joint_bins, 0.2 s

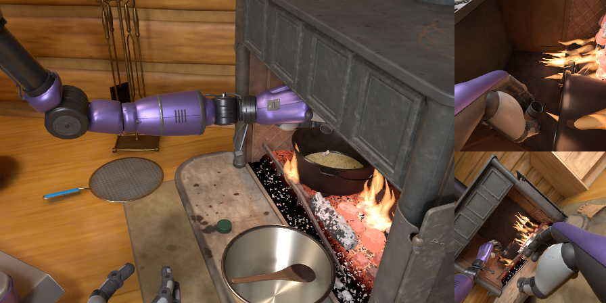R joints 46 8 -79 66 28 21 90, 618 301 304, -22 98 -5, 98 22 0, 65, tips 26 36 218, 41 127 219, 11 127 219, -17 71 116, -37 68 105. L joints 26 21 38 68 -56 21 25, 833 1012 397, 61 70 -38, -72 29 -63, 33, tips 26 -53 217, 41 -110 218, 11 -113 219, -17 -75 98, -39 -73 89. Torso joints 118. Camera 1059 -185 1065, -37 75 -56, 90 44 0

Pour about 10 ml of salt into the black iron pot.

128 128 128 128 128 128 128 98 128 128 128 128 128 128 128 128 128 128 128 128 128 128 128 126 128 125 131 120 127 113 28 128 128 128 128 128 128 128 128 128 128 128 128 128 128 128 128
